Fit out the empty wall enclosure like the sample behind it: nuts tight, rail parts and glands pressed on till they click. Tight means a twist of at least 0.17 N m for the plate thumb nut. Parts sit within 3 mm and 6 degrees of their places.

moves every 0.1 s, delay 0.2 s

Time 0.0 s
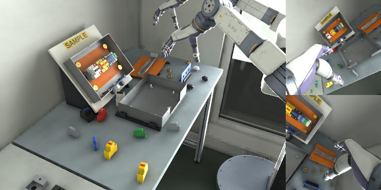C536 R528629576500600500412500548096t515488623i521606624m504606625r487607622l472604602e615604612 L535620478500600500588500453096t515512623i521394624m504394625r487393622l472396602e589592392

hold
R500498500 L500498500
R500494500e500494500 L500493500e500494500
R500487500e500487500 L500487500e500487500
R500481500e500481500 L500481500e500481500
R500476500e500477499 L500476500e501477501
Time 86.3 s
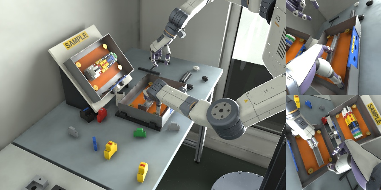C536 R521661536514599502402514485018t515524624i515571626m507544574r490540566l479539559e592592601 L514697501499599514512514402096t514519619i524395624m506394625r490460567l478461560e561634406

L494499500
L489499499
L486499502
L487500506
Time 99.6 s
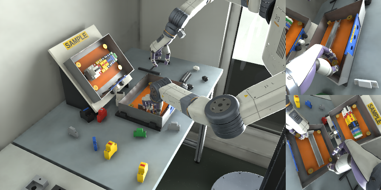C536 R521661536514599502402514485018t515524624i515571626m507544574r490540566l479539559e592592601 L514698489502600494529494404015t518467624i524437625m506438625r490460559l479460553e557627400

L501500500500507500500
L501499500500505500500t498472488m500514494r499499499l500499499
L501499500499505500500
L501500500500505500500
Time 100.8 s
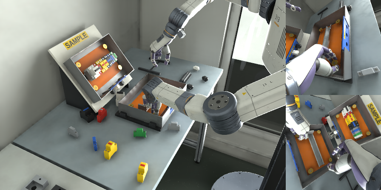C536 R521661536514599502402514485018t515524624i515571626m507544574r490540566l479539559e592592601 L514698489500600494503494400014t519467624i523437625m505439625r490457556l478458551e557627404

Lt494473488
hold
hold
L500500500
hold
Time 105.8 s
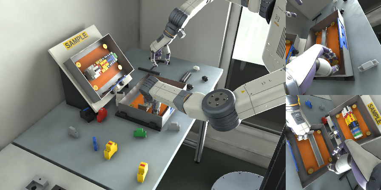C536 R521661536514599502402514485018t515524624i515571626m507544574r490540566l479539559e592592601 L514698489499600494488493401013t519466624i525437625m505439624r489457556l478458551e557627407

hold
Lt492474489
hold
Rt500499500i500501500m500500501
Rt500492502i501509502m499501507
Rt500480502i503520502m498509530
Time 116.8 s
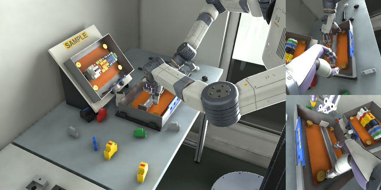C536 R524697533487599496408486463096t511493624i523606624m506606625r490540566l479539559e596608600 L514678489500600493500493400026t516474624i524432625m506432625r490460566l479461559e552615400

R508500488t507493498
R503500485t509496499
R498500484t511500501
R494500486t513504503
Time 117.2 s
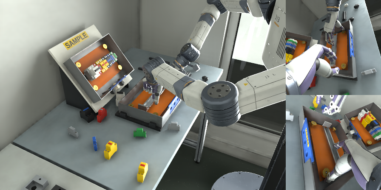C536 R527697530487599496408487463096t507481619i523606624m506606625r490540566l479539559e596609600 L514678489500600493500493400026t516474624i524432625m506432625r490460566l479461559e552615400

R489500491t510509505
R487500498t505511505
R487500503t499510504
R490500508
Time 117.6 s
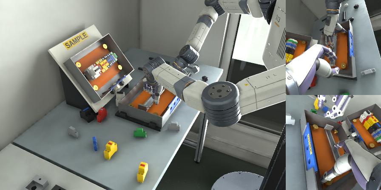C536 R525697526488599495408487463096t522483622i523606624m506606625r490540566l479539559e593611598 L514678489500600493500493400026t516474624i524432625m506432625r490460566l479461559e552615400

R493500511t496504501
R499500513t494501500
R503500512t492498499
R508500510t492495499
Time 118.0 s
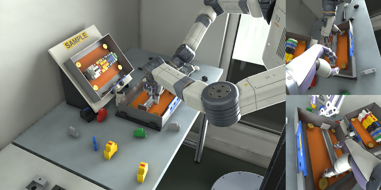C536 R521697529487599495408487464096t522493625i523606624m506606625r490540566l479539559e592610598 L514678489500600493500493400026t516474624i524432625m506432625r490460566l479461559e552615399

R511501507t492491497
R509501505t492486496
Rt492481494
Rt492477492
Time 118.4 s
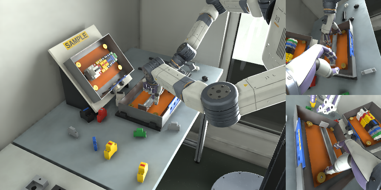C536 R523696532487599495408486464087t518504627i523606624m506606625r490540566l479539559e595609600 L514678489500600493500493400026t516474624i524432625m506432625r490460566l479461559e552615399

R505502504t492474491
Rt493472491
Rt492471490
Rt498488495i500499500m500498500
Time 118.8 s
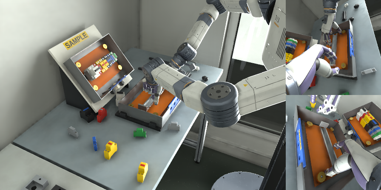C536 R523696533487599495408486464094t513497625i523606624m506606625r490540566l479539559e596609600 L514678489500600493500493400026t516474624i524432625m506432625r490460566l479461559e552615399

R498495496501498499500t504517505i500488501m500487500
R492489490502495496500t506523507i500486501
R496488491502491494500t505519505i500488500m500487500e484482496
R507493498503489493500t503514503i500489500m500487501e490480499
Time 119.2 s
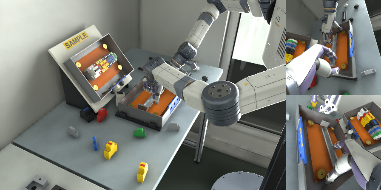C536 R523695532490599496409489460091t512489622i523594626m506595625r490540566l479539559e594607600 L514678489500600493500493400026t516474624i524432625m506432625r490460566l479461559e552615400

R516498504504489493500t501508501i500488500m500488500e495480501
R520501505504488493500i500488500m500488500
R519502505504489493500t500503498i500488500m500488500
R519502504504490494500t500508499i500489500m500488500
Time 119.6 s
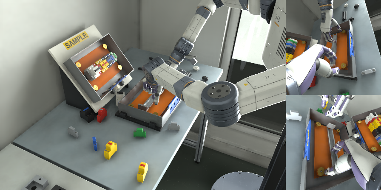C536 R528693532499600500415499448063t515504626i523581626m506582625r490540566l479539559e591601600 L514678489500600493500493400026t516474624i524432625m506432625r490460566l479461559e552615400

R518502504503493496500t500511500i500495500m500495500
R516502505t500512500i500496500m500496500
R512505505t500512500
R507509503t500504500i500499500m500499500
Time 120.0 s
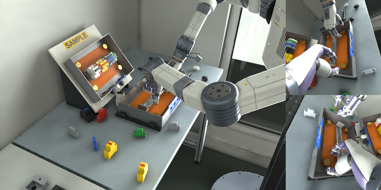C536 R536694534505600505422507438042t515513624i523570626m506570625r490540566l479539559e591596600 L514678489500600493500493400026t516474624i524432625m506432625r490460566l479461559e552615400

R503511501t500507499i500495499m500495499r500500499
R500510501t501516496i499490497m500491496r500500497l500500497
R500506501t501519495i499489497m500490496l501500497
R500502501t499497501i501504501m500505501r500500501l500500501
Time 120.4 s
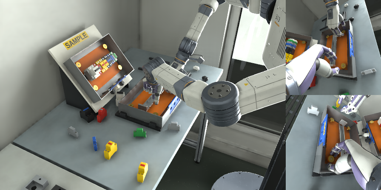C536 R538697535506600505422508438026t516525624i523565625m506566625r490540565l479539559e593597601 L514678489500600493500493400026t516474624i524432625m506432625r490460566l479461559e552615400

Rt499495502i501506502m500508503l500500502
Rt499494502i501506501m500508503
Rt500499501i500499500m500501501l500500501
Rt500506500i500494500m500489500
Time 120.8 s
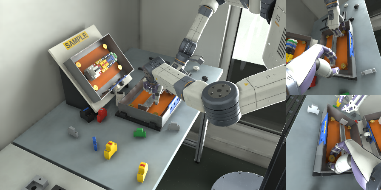C536 R538698535506600505422507438028t515526624i524568626m506569626r490540566l479539559e593598601 L514678489500600493500493400026t516474624i524432625m506432625r490460566l479461559e552615400

R501500501t500507500i500494500m500494500
Rt500506500i500494500m500494500
R501501501t500501499i499497499m500498499
R501501501t501513496i498491497m500491496r500500499l501500499
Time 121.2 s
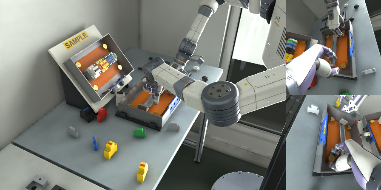C536 R538698535505600505422507438019t515530625i524565626m506563626r490540566l478539559e593598601 L514678489500600493500493400026t516474624i524432625m506432625r490460566l479461559e552615400

Rt503525491i497486495m499486494r500500497l501500497
R502501501500504500500t504530487i497482494m499483492
R502500501500510500500t504531486i497482493r500500497l501500497
R501500501500514499500t504530487i498481493r500500497
R501500500500515499500t505528487r500500497l500500498
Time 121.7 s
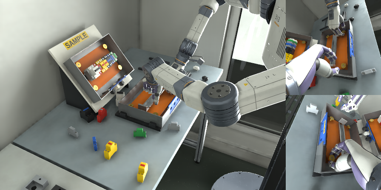C536 R538698535505600504420507441015t514533624i523564626m506561625r490540563l479539557e594598601 L514678489500600493500493400026t516474624i524432625m506432625r490460566l479461559e552615400

R501500500501515500500t505528488i497483494r500500497l500500498
R501500500501515500500t506526490i496485495m499485493r500500497l500500498
R501500501500516500500t507525490l500501498
R501500501500516500500t509523491i497487495m499486493r500501498l500501498
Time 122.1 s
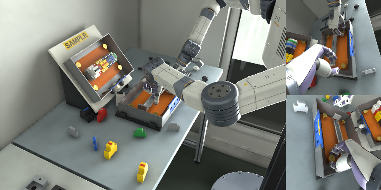C536 R539698535507600503409507459014t511533624i525562625m506562626r491540559l479539554e596602602 L514678489500600493500493400026t516474624i524432625m506432625r490460566l479461559e552615400

R501500501500515500500t510522492i498488496m499486494
R501500501500515500500r499501499l500501499e496504497
R501500501500513500500t510521492r499501499
R501500501501510500500t511521493l500501499
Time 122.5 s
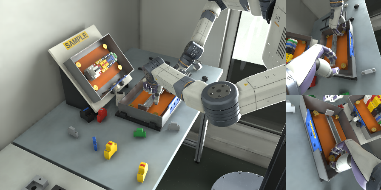C536 R539698535507600501403507479015t511533624i525562625m506562626r491541557l479540552e596605601 L514678489500600493500493400026t516474624i524432625m506432625r490460566l479461559e552615400

R501500500500507499500m500487494r500502499
R501500499500505499500m500489495
R501500499500505500500
R501500499500506500500t512520493i496488496
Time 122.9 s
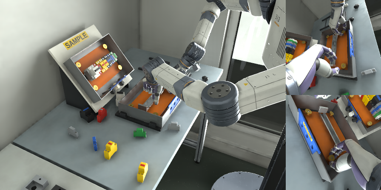C536 R539698535507600501401507491013t511533624i526562625m506560625r490542556l478542551e595606600 L514678489500600493500493400026t516474624i524432625m506432625r490460566l479461559e552615400

R501500499500508500500
R501500499500512500500
R501500499500512499500t513519493m500491496
R501500499500509499500t514519493
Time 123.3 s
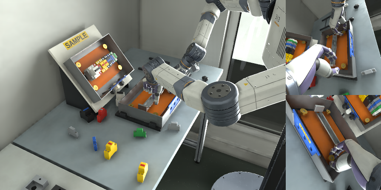C536 R539698535507600500400507504013t510533624i525563626m505559625r490543556l478542551e594608600 L514678489500600493500493400026t516474624i524432625m506432625r490460566l479461559e552615400

R500500500500496500500t515519493
hold
hold
hold
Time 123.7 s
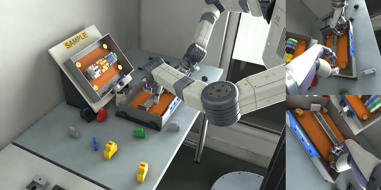C536 R539698536507600499400507504013t511533624i525563626m505559625r490543556l478542551e594608599 L514678489500600493500493400026t516474624i524432625m506432625r490460566l479461559e552615400

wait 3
R501500499
hold
Ri496486495m500492497
R501500498500497500500t508511497i498492497m500496498
R501500497500490500500t501501500i500499500m500499500
R501491497500488500500t500498500i500502500m500502500
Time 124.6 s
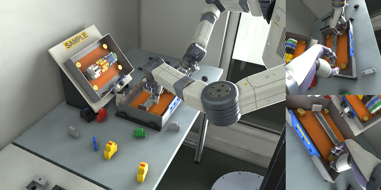C536 R539698535507600500400507502014t511533624i525563626m505559625r490543556l478542551e594608600 L514678489500600493500493400026t516474624i524432625m506432625r490460566l479461559e552615400

R501472497500492500500t500496500i500504500m500504500
R500455497t501494500i499505499m500506499r500499502l500499501
R500449499t503495501i499503500m501505500r500498504l500499504
R500460500i499500500r500499503l501498506e508482506
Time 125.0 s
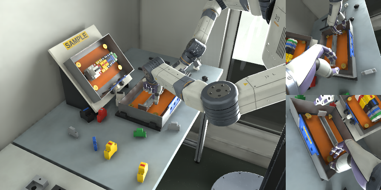C536 R539688535507600500401507490022t511529624i525567625m505564625r490543556l478541551e598602603 L514678489500600493500493400026t516474624i524432625m506432625r490460566l479461559e552615400

R500480501t503499500r500499506
Rl500500502
Rt501500500r500499505l500500502
Rr500500502
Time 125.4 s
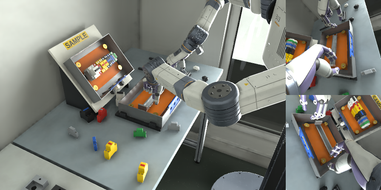C536 R539678535507600501401507490027t514526624i524568625m506567625r490541562l479539557e600598604 L514678489500600493500493400026t516474624i524432625m506432625r490460566l479461559e552615400

Rt500499500i500501500
Rt500492501i499510502m499494497
Rt500479502i497523502m499481479
Rt501472500i497531499m499479464r500500501l500500501 L500500500
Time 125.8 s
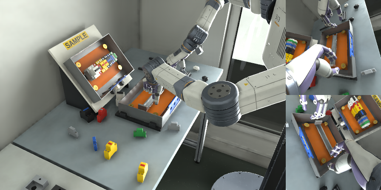C536 R539678535507600501401507490028t515525624i524569626m506567625r490540565l478539558e600598604 L514678489500600493500493400026t516474624i524432625m506432625r490460566l479461559e552615400

Rt501473498i494525497m500486459
Rt500481497i497515497m501496474
Ri496506498m501500487l501500501
Ri497501499m501500495
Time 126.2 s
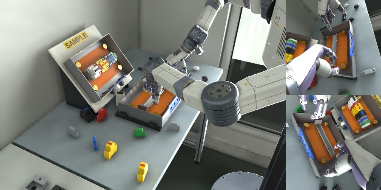C536 R539678535507600501401507490068t515491624i518604624m506544579r490540566l478539559e600598604 L514678489500600493500493400026t516474624i524432625m506432625r490460566l479461559e552615400

hold
R492502495 L502500491
R475508485500499499500 L506498471
R462513477501499498500 L509498454
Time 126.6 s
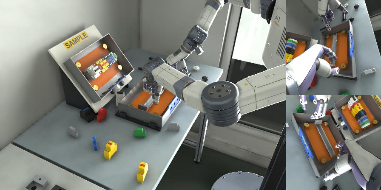C536 R539678535507600501401507490072t515488623i515605624m507544574r490540566l479539560e600598604 L514678489500600493500493400026t516474624i524432625m506432625r490460566l479461559e552615400

R457514473501499498500 L509498448
R457513473500499498500 L509498448e516495455
R458514475500499498500e460508469 L511497450e518493457
R459515477500499499500e463508467 L511497452e521494459
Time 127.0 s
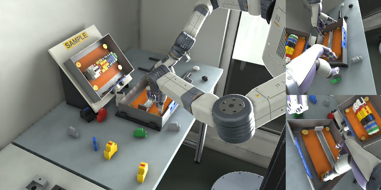C536 R521684524510599501401510488072t515488623i515605623m507544574r490540566l479539560e581603593 L518676467499600493501493400026t516474624i524432625m506432625r490460566l479461559e558614379

R459518476500499499500 L511497450e524496460
R466521479501499499500 L510497449e525493462
R477523486501499499500 L510497449
R489520494500499499500 L508497459
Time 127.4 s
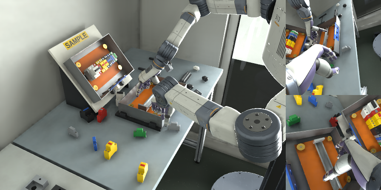C536 R504691514513599502402513487072t515488623i515605623m507544574r490540566l479539560e567607579 L522675446499600493501493400026t516474624i524432625m506432625r490460566l479461559e568611362

R497511499 L505499479
hold
hold
hold
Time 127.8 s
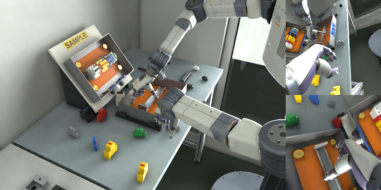C536 R501697513514599502402514486072t515488623i515605623m507544574r490540566l479539560e565610576 L525674435500600493500493400026t516474624i524432625m506432625r490460566l479461559e574610354

hold
R500499499
hold
hold
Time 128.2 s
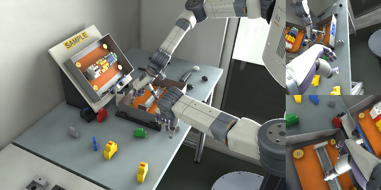C536 R501697513514599502402514486072t515488623i515605623m507544574r490540566l479539560e565610576 L524674436500600493500493400026t516474624i524432625m506432625r490460566l479461559e574610355

R500500500 L499500500
hold
hold
hold
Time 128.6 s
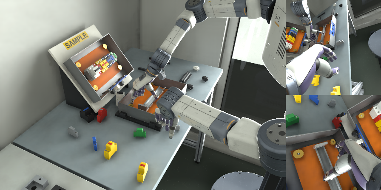C536 R501696513514599502402514486072t515488623i515605623m507544574r490540566l479539560e565610576 L524674436500600493500493400026t516474624i524432625m506432625r490460566l479461559e574610355

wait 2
R501500494
R502500489
R506500489
R508499491
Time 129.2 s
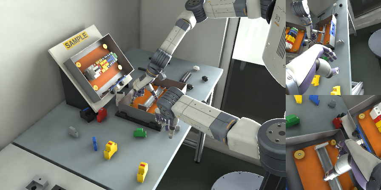C536 R502696511514599502402514486072t515488623i515605623m507544574r490540566l479539560e565610575 L524674436500600493500493400026t516474624i524432625m506432625r490460566l479461559e574610355

R508499489
R504500486i504501500
R499500485i505502500
R494500487
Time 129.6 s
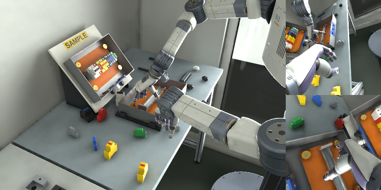C536 R505696507514599502402514487071t515488623i514603624m507544574r490540566l479539560e564612573 L524674436500600493500493400026t516474624i524432625m506432625r490460566l479461559e574610355

R490500492i502504499
R488500497i500503499
R488499502i498501500
R489499507e497495498
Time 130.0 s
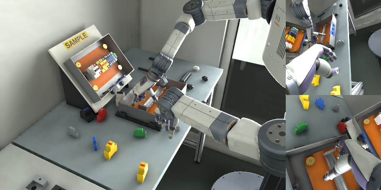C536 R502697503514599502402514486072t515488623i518605624m507544574r490540566l479539560e562612570 L524674435500600493500493400026t516474624i524432625m506432625r490460566l479461559e574610355

R492500510
R495500514i496500499
R501501516
R506501515i495496501
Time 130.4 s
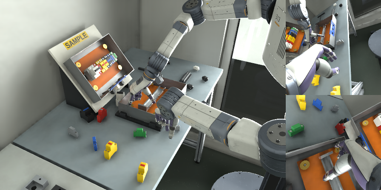C536 R498696505514599502402514485074t515487623i518608623m507544574r490540566l479539560e560611569 L524674435500600493500493400026t516474624i524432625m506432625r490460566l479461559e574610355

R512501511i496493502
R514501505i498491503
R515502499i500490503
R513502493i502491503
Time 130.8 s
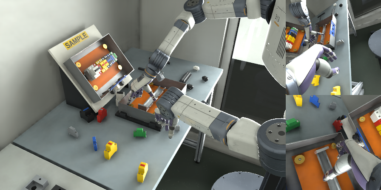C536 R500696510513599502402513486074t515487623i512609622m507544574r490540566l479539560e564611574 L524674436500600493500493400026t516474624i524432625m506432625r490460566l479461559e574610355

R510501489i503492503
R505500487i504494502
R501501486i504496502
R495500489i501504499
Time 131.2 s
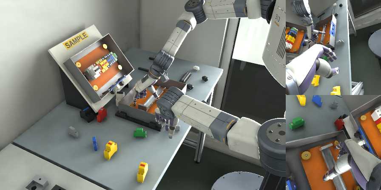C536 R504696507514599502402514487070t515487623i513600625m507544574r490540566l479539560e564611574 L524674436500600493500493400026t516474624i524432625m506432625r490460566l479461559e574610355

R491500493i500507498
R489500497i500507498
R488500501i500507498
R487500506i499508498e497495498
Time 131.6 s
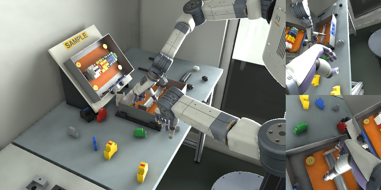C536 R502696503514599502402514486069t515488623i516599625m507544574r490540566l479539560e562612570 L524674435500600493500493400026t516474624i524432625m506432625r490460566l479461559e574610355

R490500511i498508497
R494500515
R501500516i496502498
R506501516i496500499
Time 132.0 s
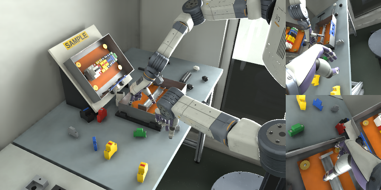C536 R498696504514599502402514485074t515488623i518608623m507544574r490540566l479539560e560611569 L524675435500600493500493400026t516474624i524432625m506432625r490460566l479461559e574610355

R512502512i495497500
R515502506i497495502
R516502499i499494502
R513502494i502495502
